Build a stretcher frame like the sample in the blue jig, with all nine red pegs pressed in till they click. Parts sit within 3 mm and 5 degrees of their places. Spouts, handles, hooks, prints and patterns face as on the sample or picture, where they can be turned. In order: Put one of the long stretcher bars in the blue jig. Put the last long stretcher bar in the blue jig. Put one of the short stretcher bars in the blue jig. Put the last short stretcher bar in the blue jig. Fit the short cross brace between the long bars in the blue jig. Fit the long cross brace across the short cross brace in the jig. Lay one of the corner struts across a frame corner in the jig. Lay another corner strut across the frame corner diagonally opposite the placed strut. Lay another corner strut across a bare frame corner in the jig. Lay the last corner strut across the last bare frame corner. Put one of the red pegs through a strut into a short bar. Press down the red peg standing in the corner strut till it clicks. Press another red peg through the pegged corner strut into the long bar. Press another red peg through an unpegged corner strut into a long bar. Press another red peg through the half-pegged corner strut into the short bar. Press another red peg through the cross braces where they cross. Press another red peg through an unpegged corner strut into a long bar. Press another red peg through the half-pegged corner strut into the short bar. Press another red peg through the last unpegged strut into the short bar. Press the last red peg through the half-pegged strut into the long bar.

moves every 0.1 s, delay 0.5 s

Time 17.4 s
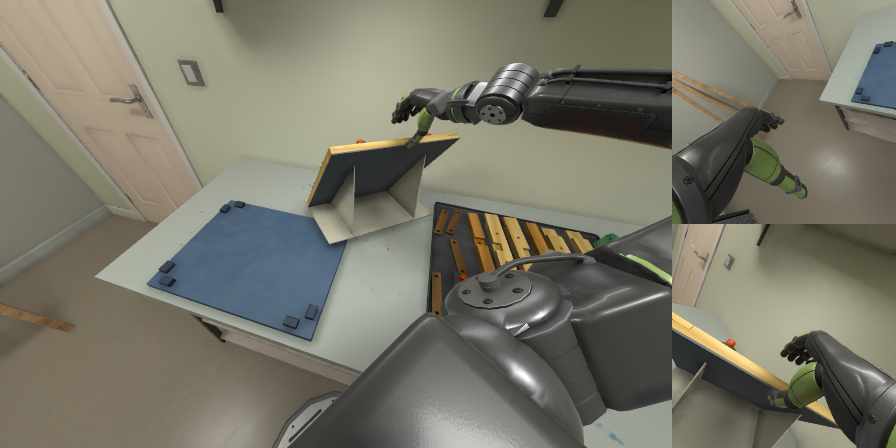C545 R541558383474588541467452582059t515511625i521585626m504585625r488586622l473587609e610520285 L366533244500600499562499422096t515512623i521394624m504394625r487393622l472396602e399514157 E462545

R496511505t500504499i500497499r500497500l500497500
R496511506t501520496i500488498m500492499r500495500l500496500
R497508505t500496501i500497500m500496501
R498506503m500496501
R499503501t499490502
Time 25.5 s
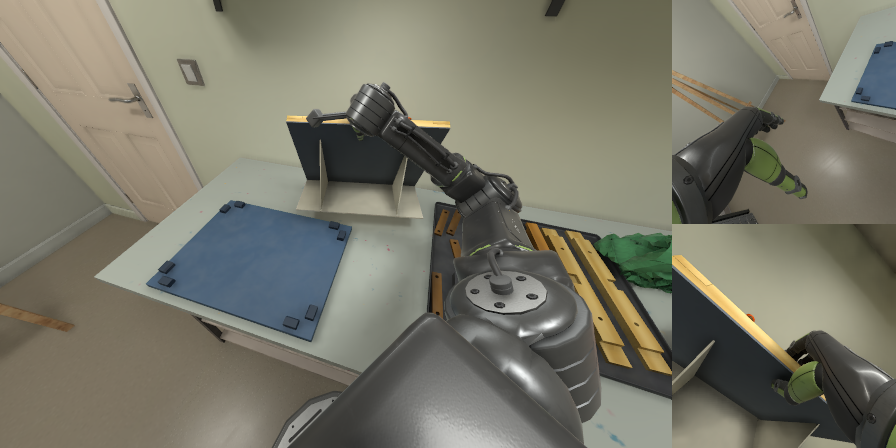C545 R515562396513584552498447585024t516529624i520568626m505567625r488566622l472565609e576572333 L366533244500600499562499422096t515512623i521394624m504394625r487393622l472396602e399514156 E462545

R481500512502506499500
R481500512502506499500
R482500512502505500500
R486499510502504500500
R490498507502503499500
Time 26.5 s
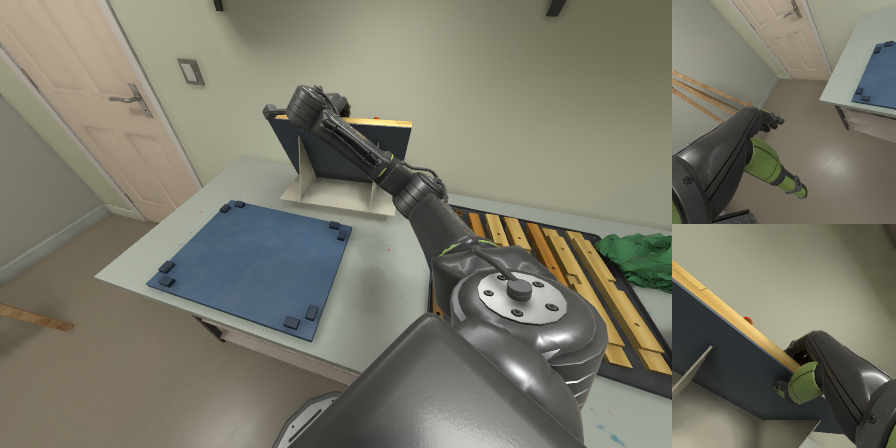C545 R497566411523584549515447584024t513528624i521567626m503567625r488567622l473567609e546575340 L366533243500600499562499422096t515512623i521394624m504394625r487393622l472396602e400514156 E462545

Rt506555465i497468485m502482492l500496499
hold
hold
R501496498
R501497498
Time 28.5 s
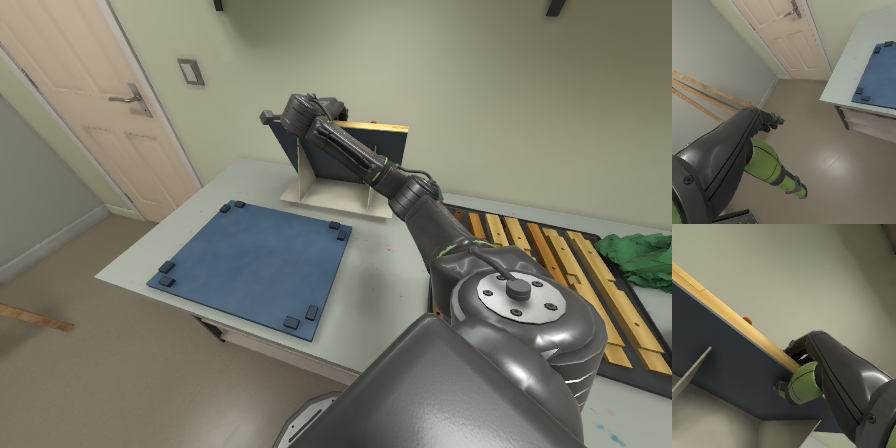C545 R496568411525583551518445581024t513527624i522566625m505567625r487567623l472568609e543576340 L366533243500600499562499422096t515512623i521394624m504394625r487393622l472396602e400514156 E462545

R500501498
R500501498
R501500498
R501500498
R500501498
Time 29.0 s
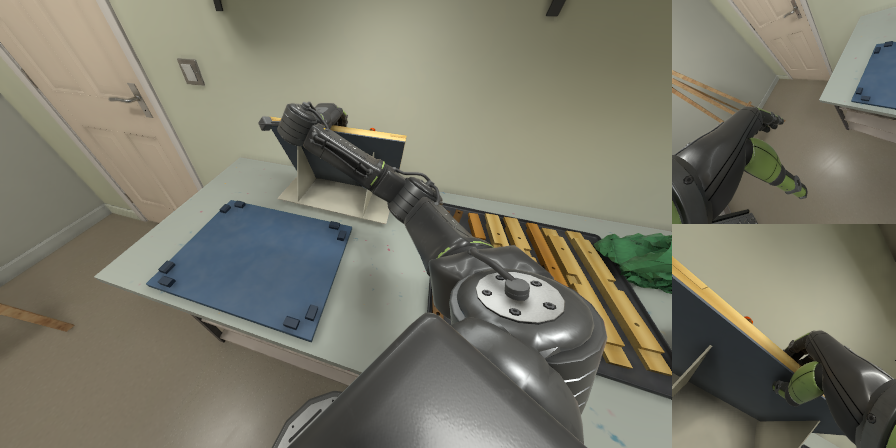C545 R496571410526581552522443579024t514527624i522566625m505566625r487566622l472567609e543577340 L366533243500600499562499422096t515512623i521394624m504394625r487393622l472396602e400514156 E462545

R500501498
R500500498
R501500498
R501500498
R501500498
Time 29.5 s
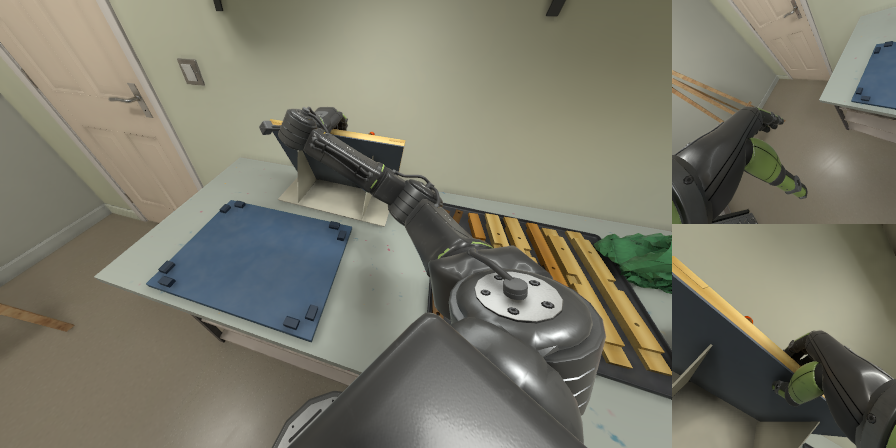C545 R496573410526581552522443579024t514527624i522566625m505566625r488566622l472566609e544579340 L366533243500600499562499422096t515512623i521394624m504394625r487393622l472396602e400514156 E462545

R500500499
hold
hold
R500500499
R501502499500500500500t505545477i498474489m500487494r501492497l501497500
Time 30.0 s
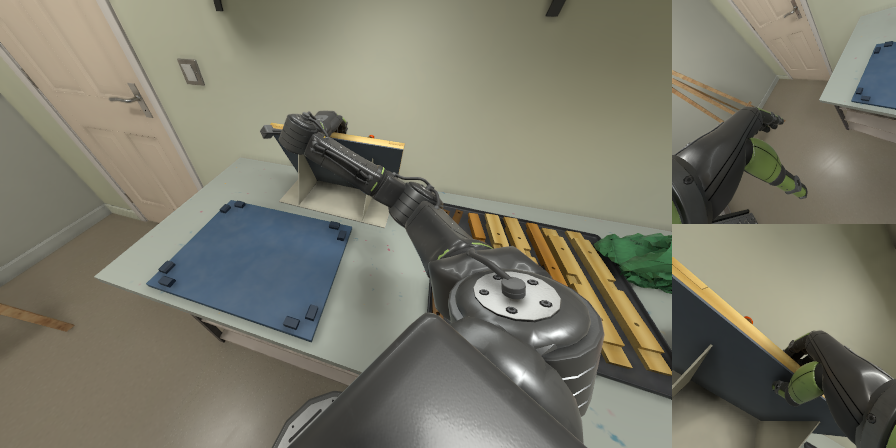C545 R496575410527581552522443579024t514527624i522566625m505566625r488566622l472566609e544580339 L366533243500600499562499422096t515512623i521394624m504394625r487393622l472396602e400514156 E462545

Rt501517495i499491497m500495498r500497499l500499500
Rt500499500i500501500m500501500r500501500l500501500
Rt499497500i500503500m500503500r500503500l499503500
Rt500495500i500504500m500504500r500505500l500505500
Rt500483499i499515499m500516499r500510499l500512500
R500501499t501482500i499521499m500522499r500516499l500518500
Rt501488500i499514499m500514499l500512500
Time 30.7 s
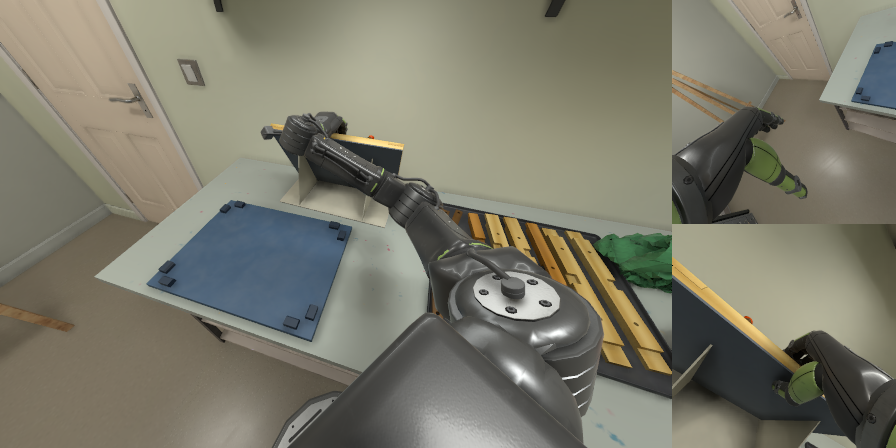C545 R496576411526581552522442579025t515527624i523567626m504567625r488566622l473567609e544580339 L366533244500600499562499422096t515512623i521394624m504394625r487393622l472396602e399514156 E462545

Ri499502500m500502500r500507500l500506500
Rl500501500
Rt500501500
Ri500498500
Rm500499500
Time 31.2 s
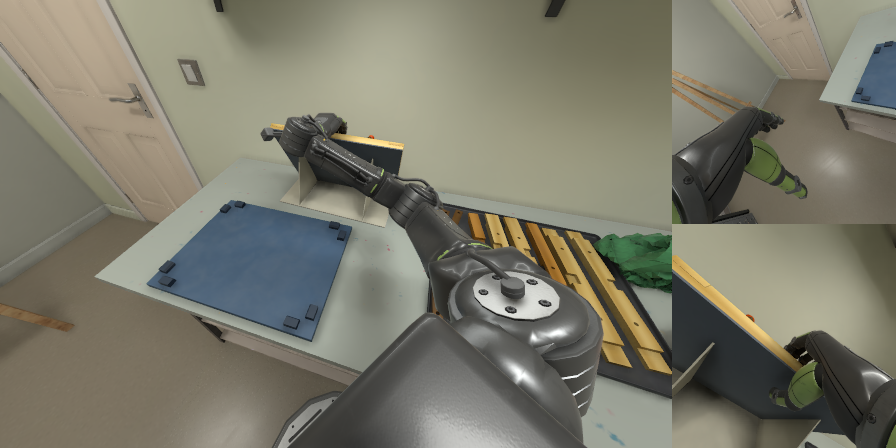C545 R495576411527581552522442579055t515513624i522583625m504583625r488578622l472580610e544580339 L366533244500600499562499422096t515512623i521394624m504394625r487393622l472396602e399514156 E462545

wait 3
R501498499
R500495497
R499491494
R497486491
R495482488
R494480487
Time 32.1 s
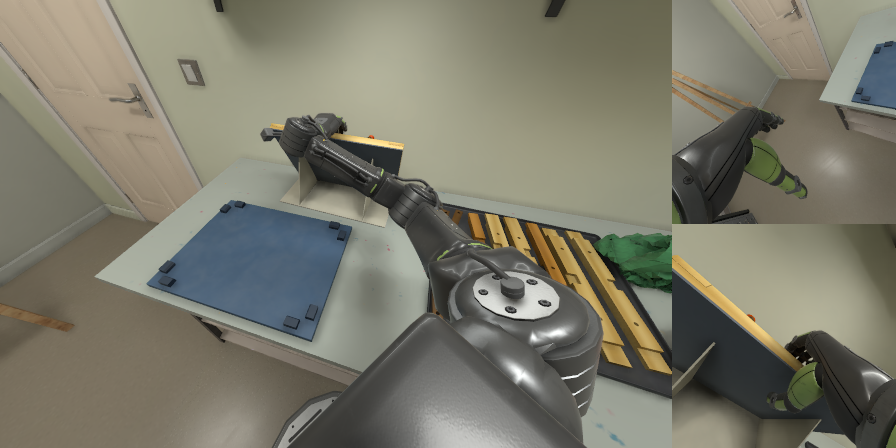C545 R495577411527581552522442579060t515509624i521584625m504584625r488585622l472586610e544581339 L366533244500600499562499422096t515512623i521394624m504394625r487393622l472396602e399514156 E462545

R494481488
R496484490
R498488493
R499493496
hold
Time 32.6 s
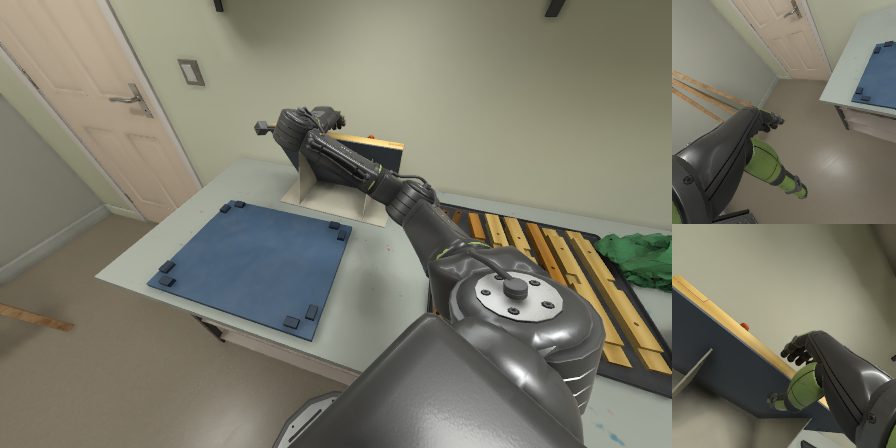C545 R493570407527581552522442579060t515509624i521584625m504584625r488585622l472586610e542579340 L366533244500600499562499422096t515512623i521394624m504394625r487393622l472396602e399514156 E462545

hold
hold
hold
hold
R502500500
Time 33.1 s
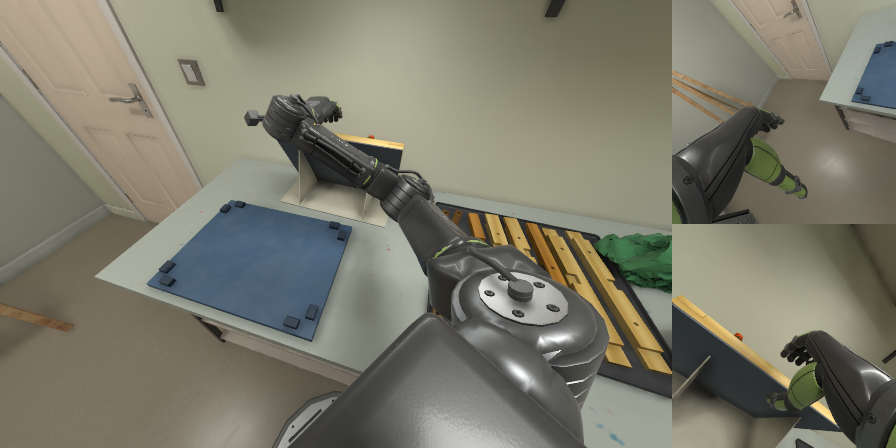C545 R491564403527581552522442579060t515509624i521584625m504584625r488585622l472586610e539576341 L366533244500600499562499422096t515512623i521394624m504394625r487393622l472396602e400514156 E462545

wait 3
R499495497
R499490493e499493502
R503486487499496500500
R511486484498492498500
R522490483497488497500
R530495482497484496500
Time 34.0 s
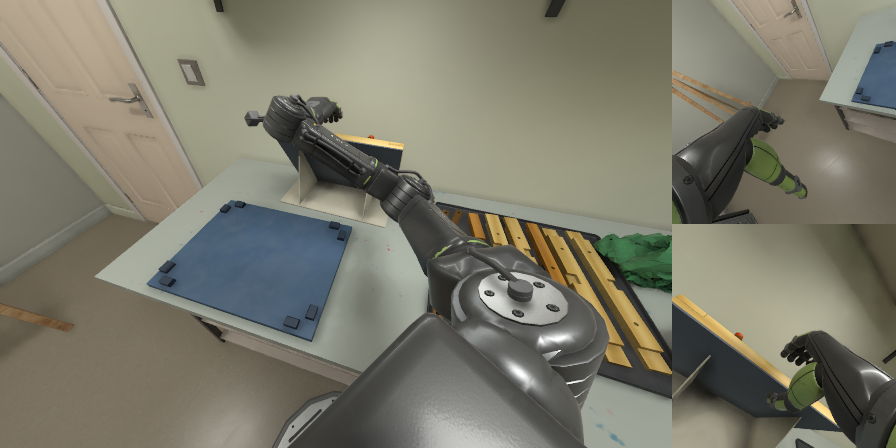C545 R491565403527581552522442579060t515509624i521584625m504584625r488585622l472586610e539576341 L366533244500600499562499422096t515512623i521394624m504394625r487393622l472396602e399514156 E462545

R534497482496482496500
R533496481496482496500t500502500i500499500r500499500l500499500
R532496481496483495500t500501500m500499500
R532496481497483495500t500501500r500498500l500498500e559486480
R533496482497482496500t500508500i500496500m500498500
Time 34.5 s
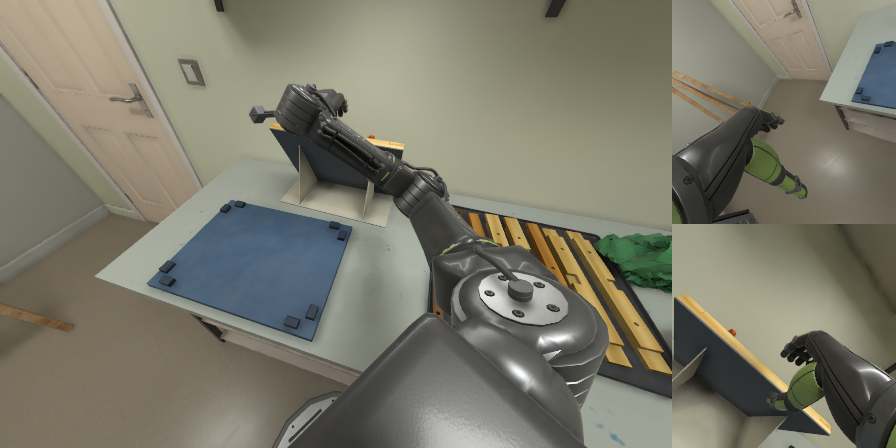C545 R497559396522582553509444582060t515509624i521584625m504584625r488585622l472586610e546574341 L366533244501600499562499422096t515512623i521394624m504394625r487393622l472396602e400514156 E462545

R532496482496483496500t500503500i500497500m500497500r500497500l500498500
R525497485497487496500t500512499i500494500m500497500
R516496489498490497500t500498500i500500501
R511497492498492498500i500501500e538428457
R511497492498492498500
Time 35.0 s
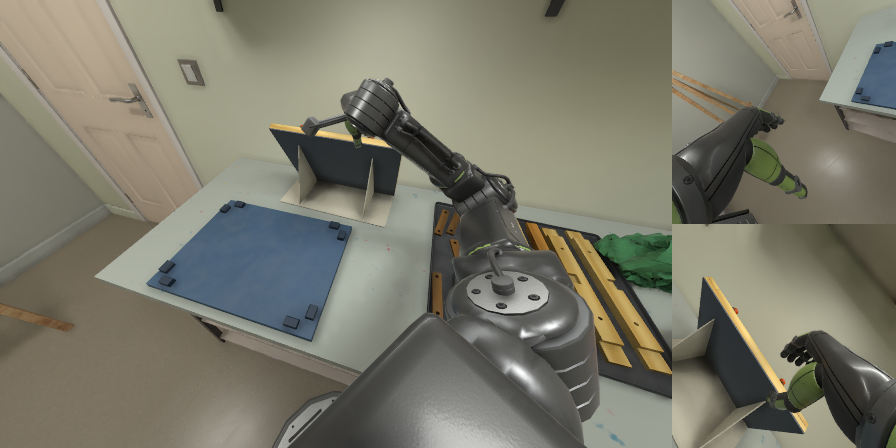C545 R513558386512583554476450583058t515510624i521583625m504584625r488584622l472585610e575572334 L366533244501600499562499422096t515512623i521394624m504394625r487393622l472396602e399513156 E462545

R515498491498491498500t500499500i500499500m500499500r500499500l500499500
R523498487497488497500i500499500
R531498484496484496500t500502500r500498500l500498500
R534497482496483496500t500510499i500495499m500497499
R533495482496483496500t500502500i500499500m500499500r500497500l500498500e511489451
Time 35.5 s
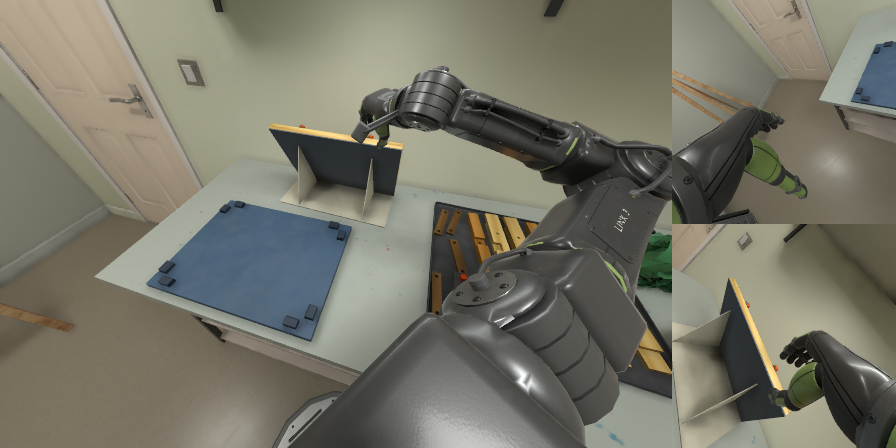C545 R524557379506585552454456577052t515514624i521580625m504581625r488581622l472583610e604539310 L366533244500600499562499422096t515512623i521394624m504394625r487393622l472396602e399514157 E462545

R532495483496483496500t501513498i500492499m500496499e514516467
R531497483496482496500t500499500i500500501m499500500r500498500l500498500e515532479
R530499483496481495500t500507500i500496500m500498500e513534485
R530498483496481494500t499495501i500501500m500498500r500498500l500497500
R529498482495481494500m500498501
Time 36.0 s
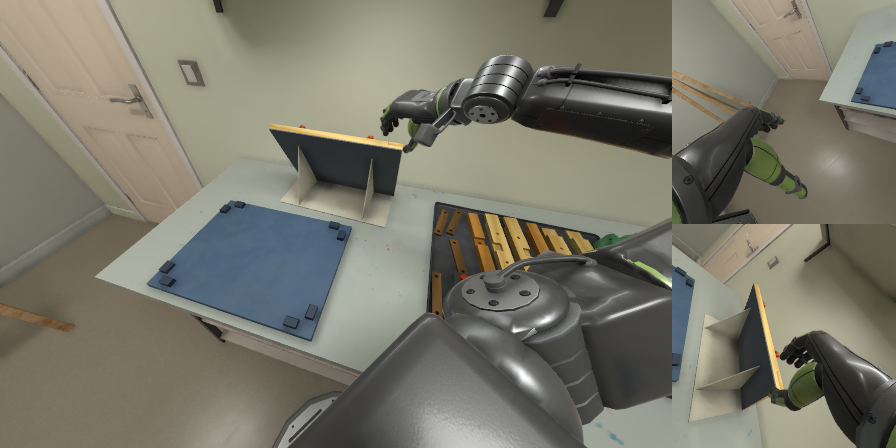C545 R537557372499588548434463566044t515519624i521577625m504578625r488579622l473581610e611524286 L366533244500600499562499421096t515512623i521394624m504394625r487393622l472396602e399514157 E462545

R528501483495483495500t499497500i501500500m500497500r500497500l500497500
R523510487494486495500t500499500i500499500
R517522492493489495500t500501500i500500501m500499500r500497500l500498500
R510536499492494496500t501512498i499495499m500498499
R506545503492498497500t500502500i500499500m500500501r500498500l500498500
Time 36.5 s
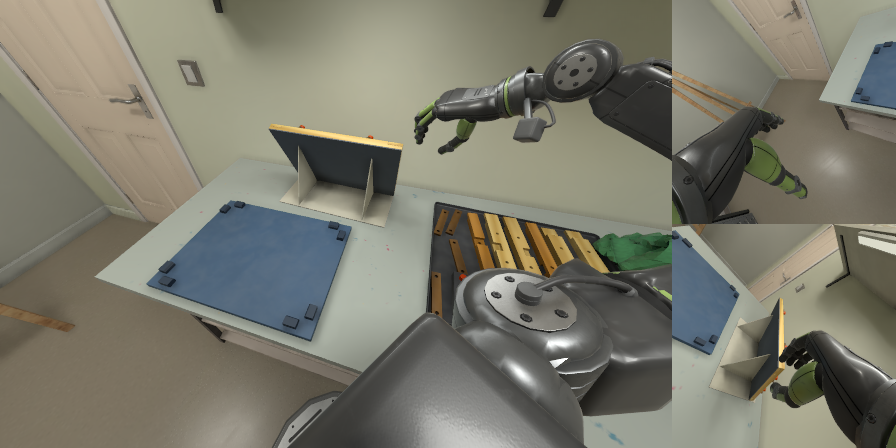C545 R554555362491591541414472542038t515522624i521574625m504576625r488576622l473578610e617537274 L366533244500600499562499422096t515512623i521394624m504394625r487393622l472396602e399514157 E462545

R504548504492499497500t501516497i500491498m500495499
R504549504491499497500t500496501i500501500m500500501r500498500l500498500
R505549504491499497500t501510498i500494499m500497499
R505548504492499496500t499495501i500503501m500501500r500498500l500498500
R504548504492499496500t500507499i500497500m500497500
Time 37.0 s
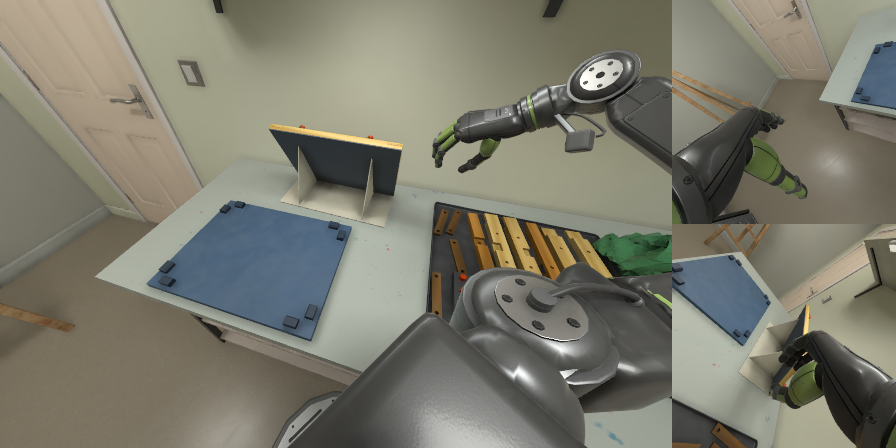C545 R564567357491595529405482527032t515525623i521571625m504573625r488573622l473575610e619544273 L366533244500600499562499422096t515512623i521394624m504394625r487393622l472396602e399514157 E462545

R504548503492500497500t499495502i500502501m500500501r500498500l500497500
R505548503492500497500t501508498i500495499m500498499
R505545503493499497500t500496501i500501500m500499500r500497500l500497500
R503536503494499498500t501507498i500496499m500497499
R502524502496500499500t499495502i500503501m500500501
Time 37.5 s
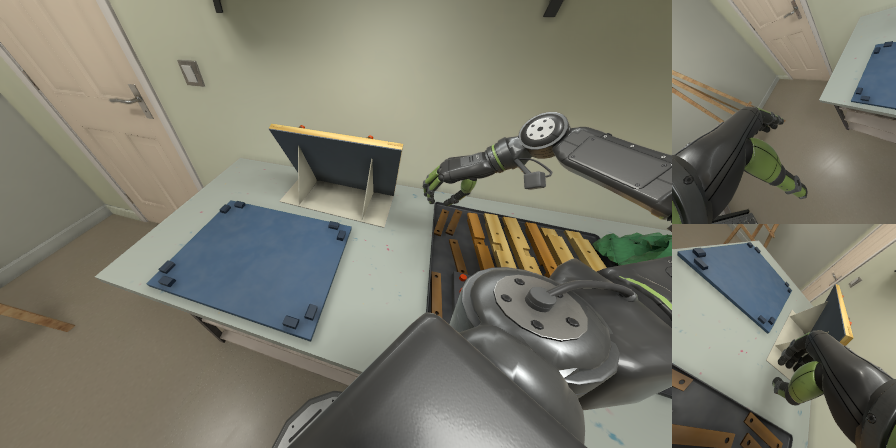C545 R567593359496599514404492527024t516530623i521568625m504571625r488570622l473572610e618545278 L366533244500600499562499422096t515512623i521394624m504394625r487393622l472396602e399514157 E462545

R501511501498500499500t500507499i500496500m500499500
Rt499494502i500502501m500500501
Ri500500501m500498500
Ri500501500
R499499500t500497500
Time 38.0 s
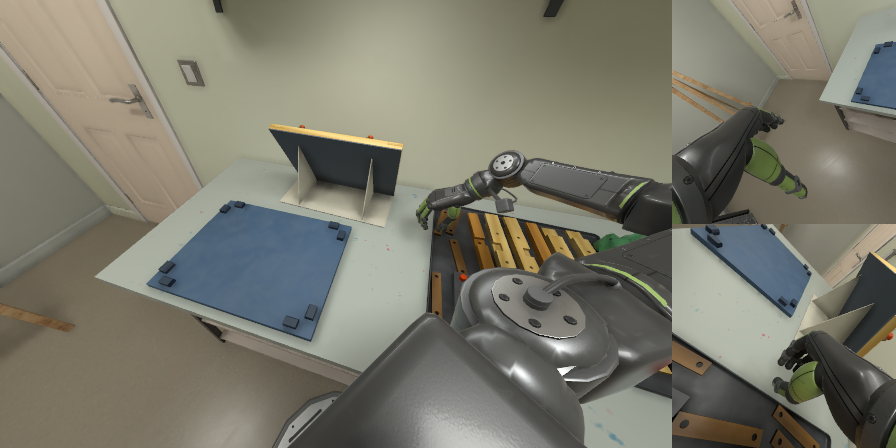C545 R569616360499600500404499527018t516533623i521566624m504568625r488567622l473569610e616548287 L366533244500600499562499422096t515512623i521394624m504394625r487393622l472396602e399514157 E462545

hold
R498499501
R497499501
hold
hold
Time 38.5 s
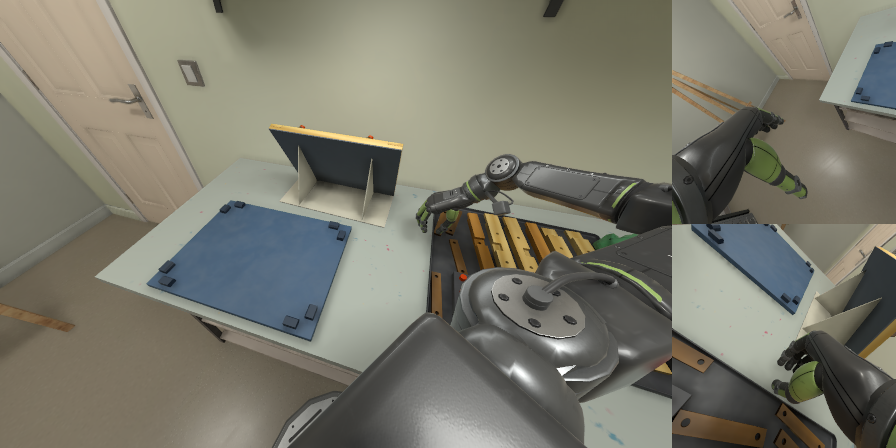C545 R570618360500600500404500527023t515528625i521566625m504567625r488567622l473569610e616548289 L366533244500600499562499422096t515512623i521394624m504394625r487393622l472396602e399514157 E462545

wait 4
R502503500500501500500t500503499r500499500l500499500
R505507501500502500500t501510498i500497500m500498500
R509512502500504500500t501504499i500499500m500499500
R511515502500504500500t501509498i500496499m500497499
R510515501500504500500t499494501i500501500m499500500
R507514501m500500501
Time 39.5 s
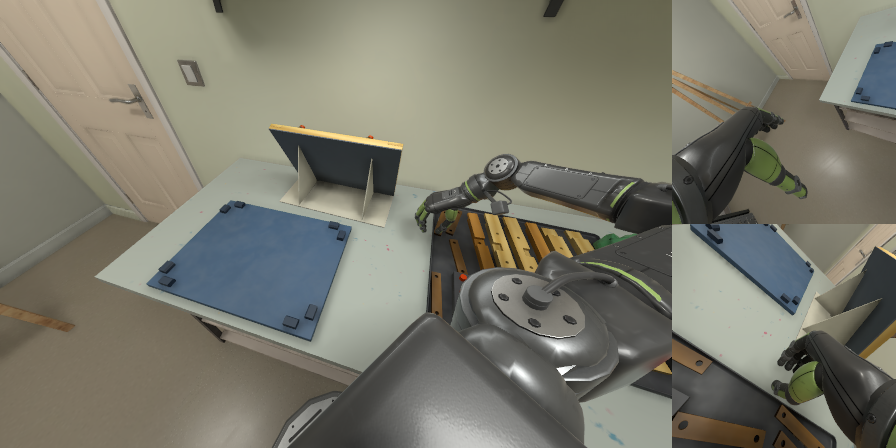C545 R569618360500600500404500527024t515528624i521566625m504566625r488567622l473569610e616548289 L366533244500600499562499422096t515512623i521394624m504394625r487393622l472396602e399514157 E462545

R503512501t499493502i500502501m500501501
R500511501
R499511500
R499510500
R499508500500501500500
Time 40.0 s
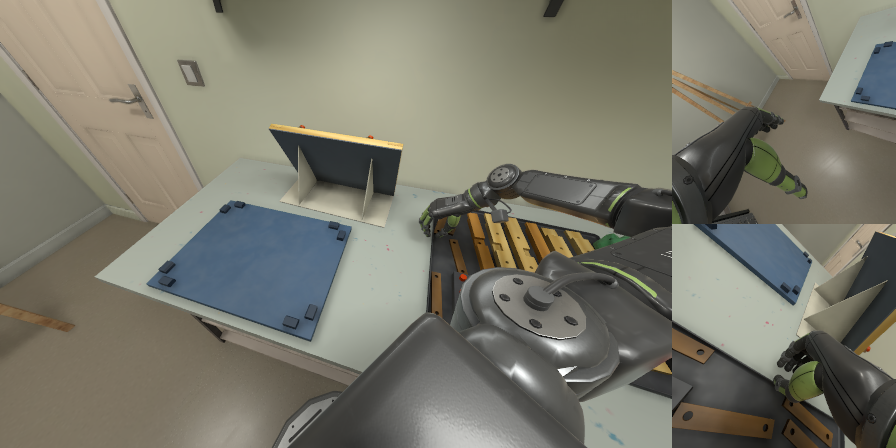C545 R574625361500600499405500533013t516535623i521563624m504564625r488566622l473568610e616549289 L366533244500600499562499422096t515512623i521394624m504394625r487393622l472396602e399514157 E462545

R499505500
R500502499
hold
hold
Rt500506500i500495500m500494500r500494500l500495500
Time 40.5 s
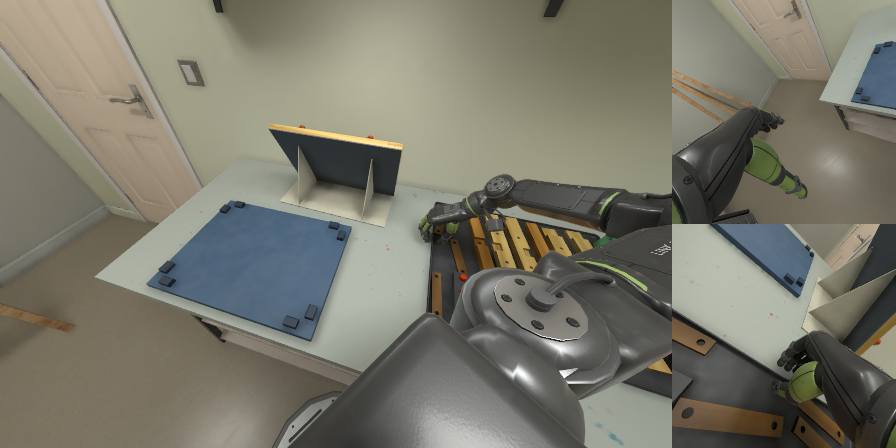C545 R575631361500600499406500533022t515528625i521565625m504565626r488566622l473568610e615550291 L366533244500600499562499422096t515512623i521394624m504394625r487393622l472396602e399514157 E462545

hold
Rt500506500i500495500m500494500r500494500l500494500
Rt500505500i500494500m500494500r500494500l500494500
Rt500505500i500495500m500494500r500494500l499494500
Rt500505500i500494500m500494500r500494500l500494500
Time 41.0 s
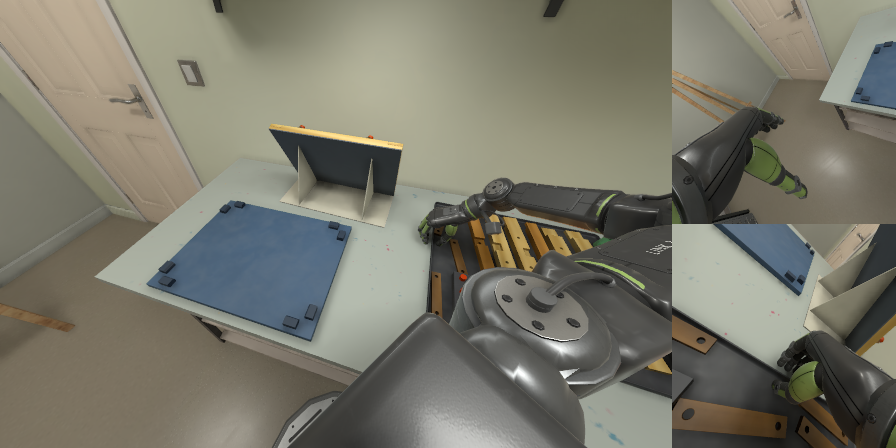C545 R575633361500600499406500534021t515529625i521565625m504565626r488565622l473568610e615551292 L366533244500600499562499422096t515512623i521394624m504394625r487393622l472396602e399514157 E462545

Rt500506500i500494500m500495500r500495499l500494500
Rt500503499i500497499m500498499r500494499l500494500
Rt501511495i500495497m500496497r500498499l500495499
Rt503522490i499491495m501494496r500496498
Rt504529486i499487494m501492496r501495498
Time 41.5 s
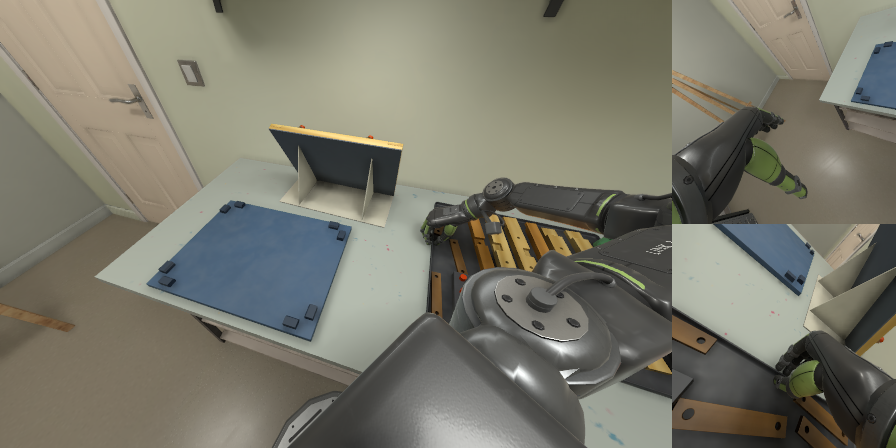C545 R575633361500600499406500534003t515537625i521556626m504555626r488555622l472558610e615551292 L366533244500600499562499422096t515512623i521394624m504394625r487393622l472396602e399514157 E462545

Rt504527487r501495498
R499499500m500492496
Rt503526488
hold
hold
R497499500500500500500
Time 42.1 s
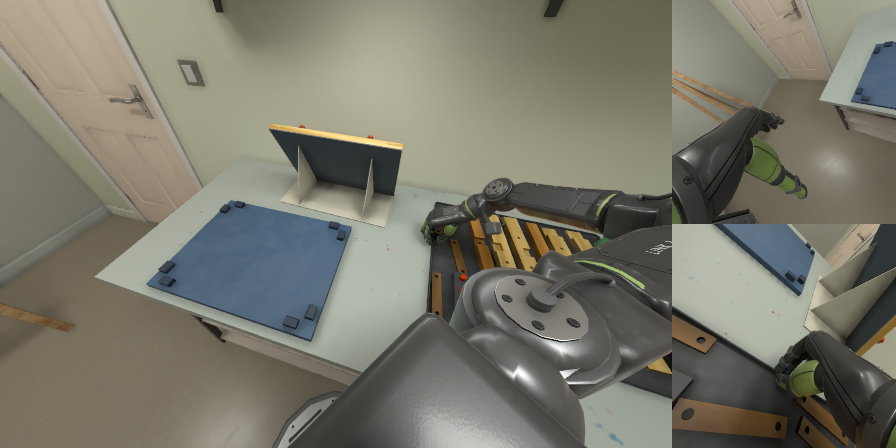C545 R575633361500600500406500534000t515540624i521553625m505553625r488553622l473550609e615551292 L366533244500600499562499422096t515512623i521394624m504394625r487393622l472396602e399514157 E462545

R493499499500499500500
R489499498500498500500
R484499497500497500500
R482499496500496500500
R482499496500496500500
R483499496500497500500
R484499497500497500500
R484499497500496500500
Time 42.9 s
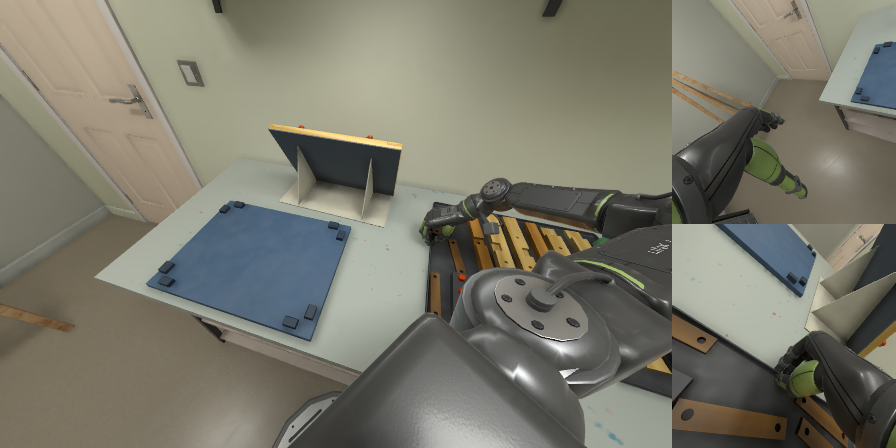C545 R573633361500600500405500532000t515540624i521552625m504552625r488552622l473550609e614551292 L366533244500600499562499422096t515512623i521394624m504394625r487393622l472396602e398514157 E462545

R484499497500496500500
R484499496500497500500
R484499496500497500500
R484498497500496501500
R484498497500496501500
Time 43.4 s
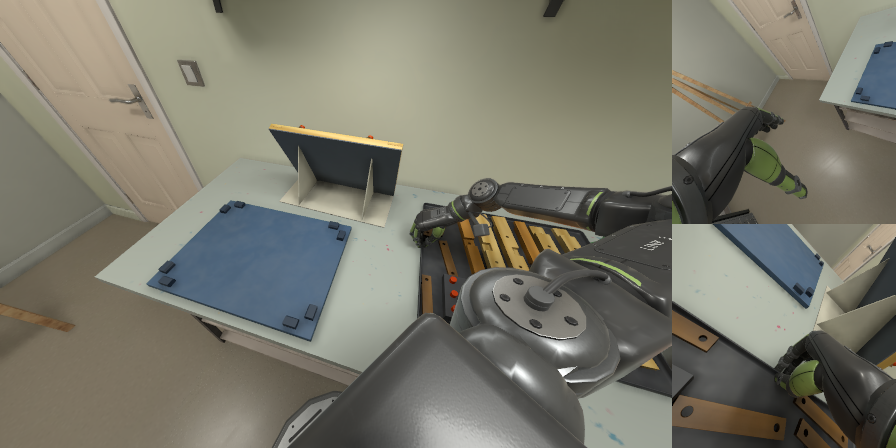C545 R565633359500600500403500526000t515540624i521552625m504552625r488552622l473550609e614550294 L366533244500600499562499422096t515512623i521394624m504394625r487393622l472396602e399514157 E462545

R487499498500497500500
R490499498
hold
R495498499
hold
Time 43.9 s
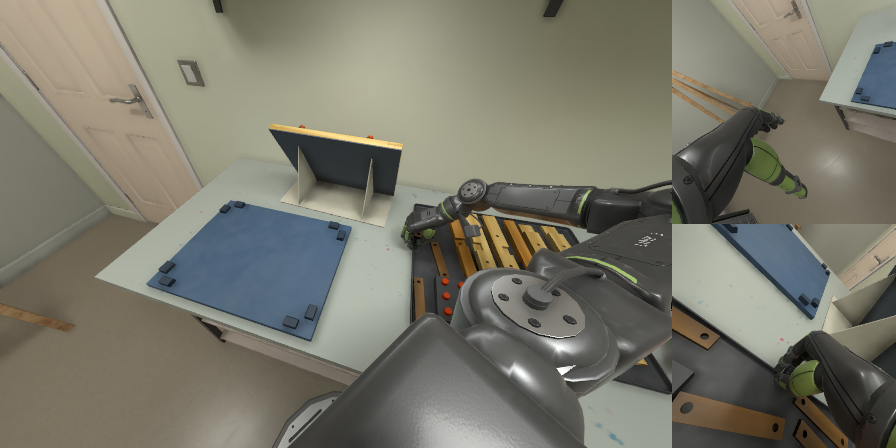C545 R558633357500600500402500519000t515540624i521552625m504552625r488551622l473550609e613550296 L366533244500600499562499422096t515512623i521394624m504394625r487393622l472396602e399514157 E462545

hold
Rt502521491i499491496m501495497
Rt501507498i500497499m500498499r500499500
R499497500t500499500i500501500m500501500r500501500l500501500
R499496500t500497500i500503500m500503500r500503500l500504500
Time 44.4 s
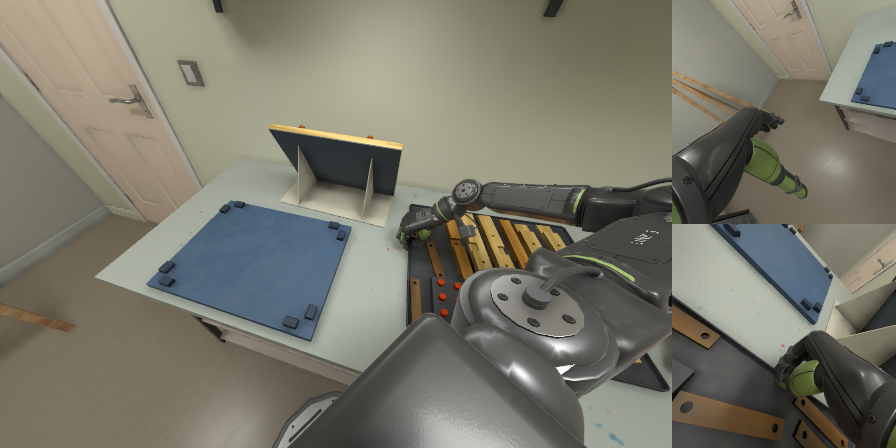C545 R555633356500600500402500517000t515540624i521552625m504552625r488551621l473550609e613550297 L366533244500600499562499422096t515512623i521394624m504394625r487393622l472396602e399514157 E462545

Rt500496500i500505500m500505500r500506500l499506500
R499497500t500493500i500508500m500509500r500510500l499511500
R500493500
R501486500i500505500m500506500r500507500l499509501
R508477498t500486500i500514500m500515500r500515500l500516501
R517470495t500485500i500516500m500516500r500516500l500515501
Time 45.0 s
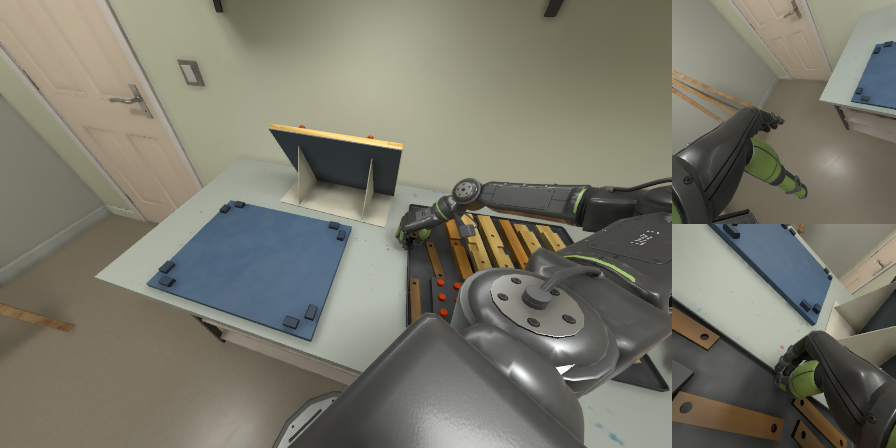C545 R555632356500600500402500517003t515537624i521555625m504554625r488553622l473553609e613550297 L366533244500600499562499422096t515512623i521394624m504394625r487393622l472396602e399514157 E462545

R530467492500499500500m500512500l500513500
R542470490l501506499
R550480488
R553491487
R555497487499499500500
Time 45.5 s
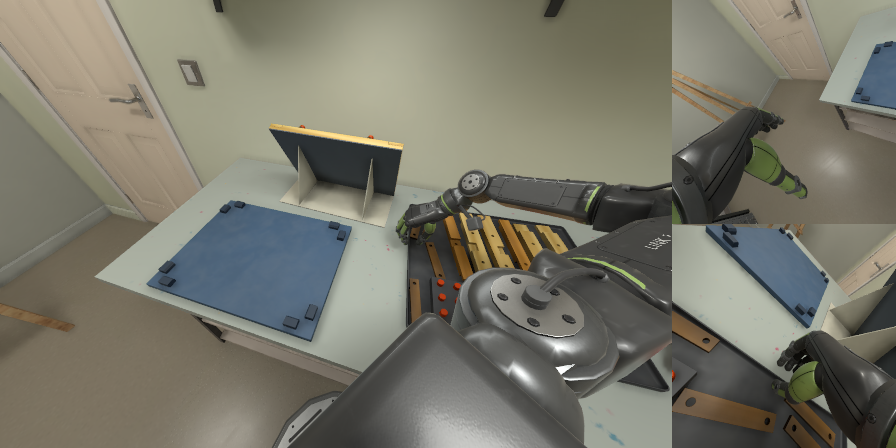C545 R557625356500600500402500517029t515525625i521569625m504570625r488570622l472571610e614549294 L366533244500600499562499422096t515512623i521394624m504394625r487393622l472396602e399514156 E462545

R555499487
R552499488
R546497489
R536492491
R526488494499499499500
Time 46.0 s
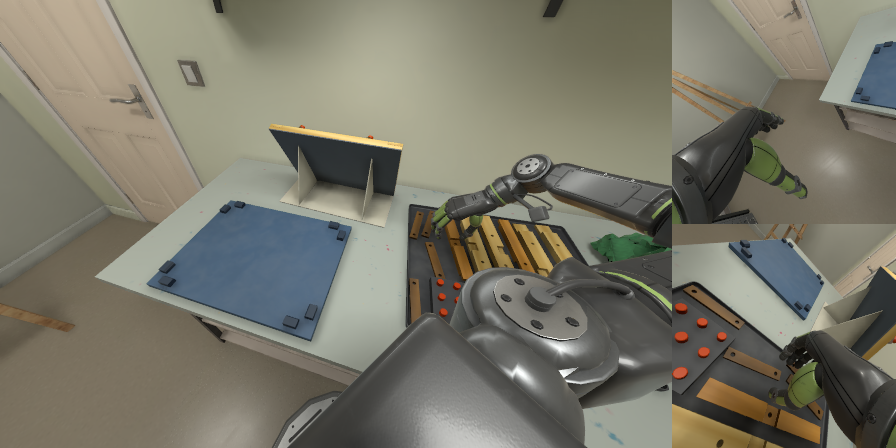C545 R582614350500600501401500516047t515516625i521578625m504578625r488578622l473580609e618547280 L366533244500600499562499422096t515512623i521394624m504394625r487393622l472396602e399514157 E462545

R517487496
R511489498
R507492499
R504495500
hold
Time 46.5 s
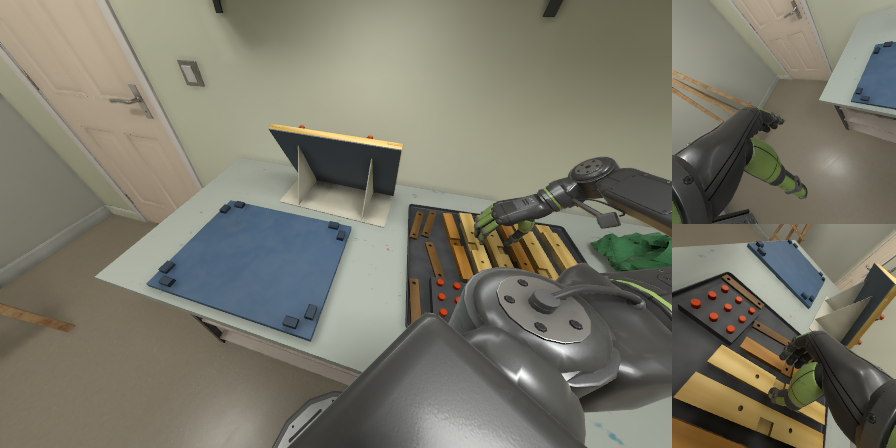C545 R606612344499600500401499515047t515516625i521578625m504578625r488578622l473580609e619548273 L366533244500600499562499422096t515512623i521394624m504394625r487393622l472396602e398514157 E462545

R499499500
hold
hold
B500499500
B494495500
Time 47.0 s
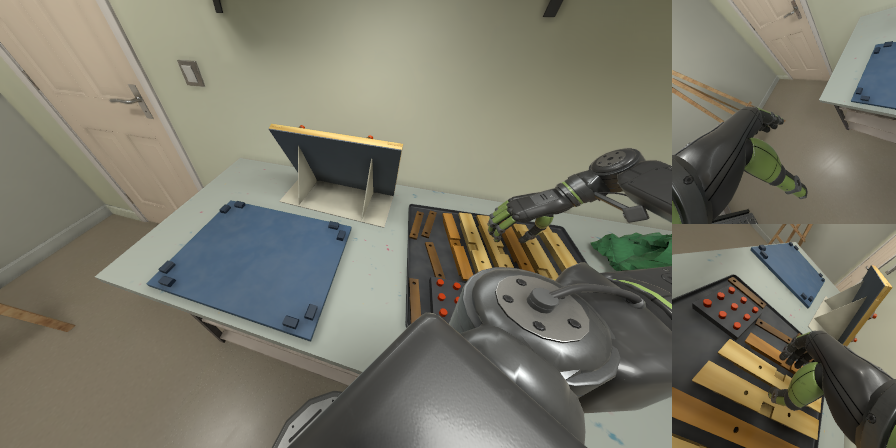C545 R612608343500600500401500515047t515516625i521578625m504578625r488578622l473580609e619547273 L366533244500600499562499422096t515512623i521394624m504394625r487393622l472396602e399514157 E462545

B483489500
B471481500
B461474500
B454468500
B449466499
B449466499
B451467499
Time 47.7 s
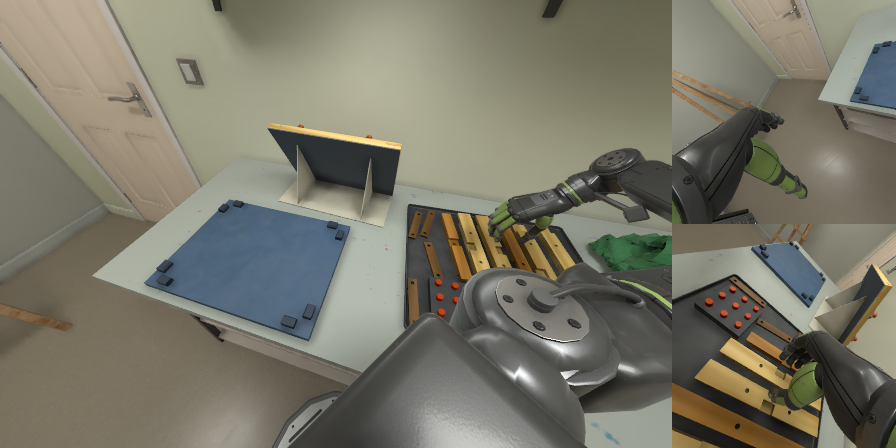C545 R612608343501600499401501515047t515516625i521578625m504578625r488578622l473580609e621547272 L366534244501600499562498421096t515512623i521394624m504394625r487393622l472396602e401513156 E462545

B457471500
B465476500
R496498501 B476484500
B488491500
hold
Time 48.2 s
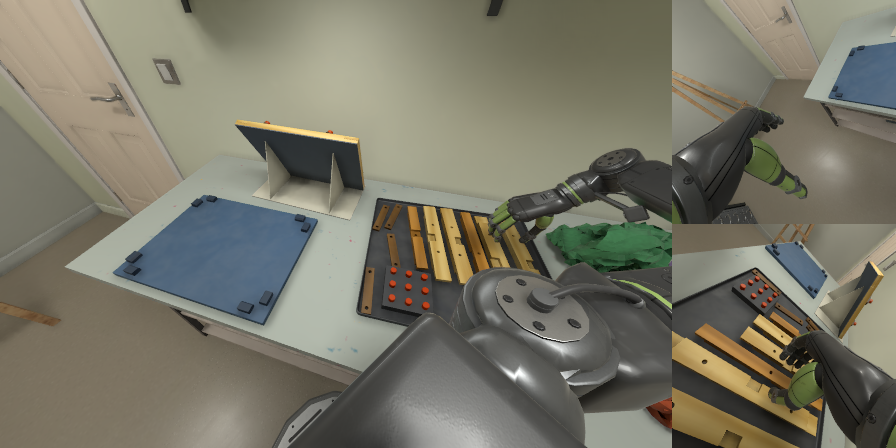C545 R611608343500600500401500515047t515516625i521578625m504578625r488578622l473580609e618547273 L366533244500600499562499421096t515512623i521394624m504394625r487393622l472396602e398514157 E462545

hold
hold
hold
hold
hold
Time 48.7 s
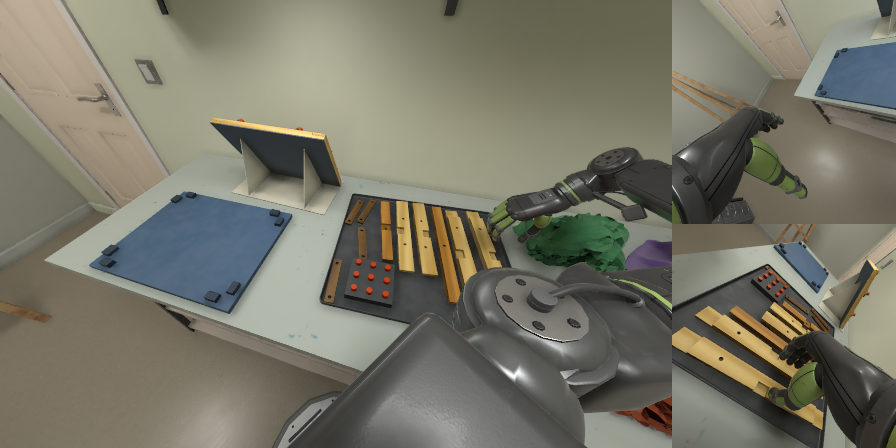C545 R610608344500600500401500515047t515516625i521578625m504578625r488578622l473580609e617547274 L365533244500600499562499422096t515512623i521394624m504394625r487393622l472396602e396514158 E462545

hold
hold
hold
L498500500
hold
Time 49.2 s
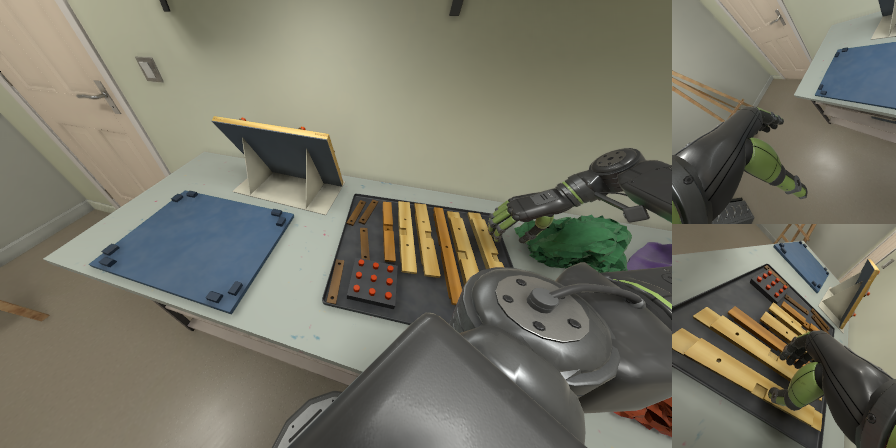C545 R612608343500600500401500515047t515516625i521578625m504578625r488578622l473580609e619547273 L366533244500600499562499421096t515512623i521394624m504394625r487393622l472396602e399514157 E462545

hold
hold
hold
R499504500
R500510498
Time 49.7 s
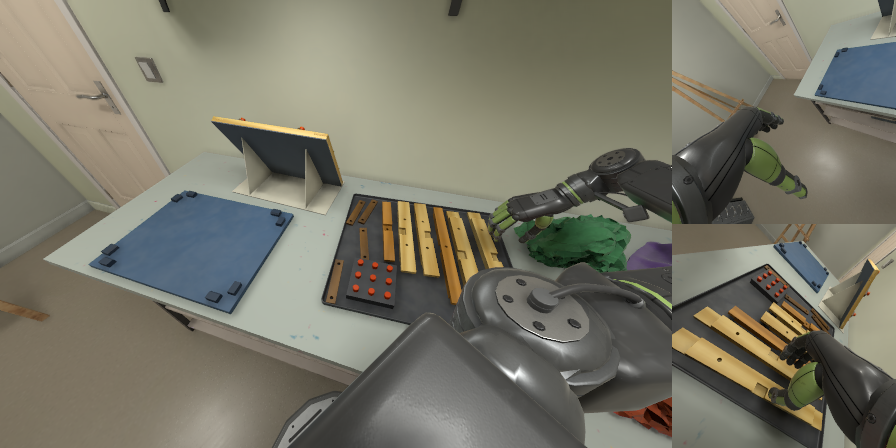C545 R611608343500600500401500515047t515516625i521578625m504578625r488578622l473580609e619547273 L366533244500600499562499422096t515512623i521394624m504394625r487393622l472396602e399514157 E462545

R500519497500501500500
R500527496
R500533495500501500500
R501535495
R500532497
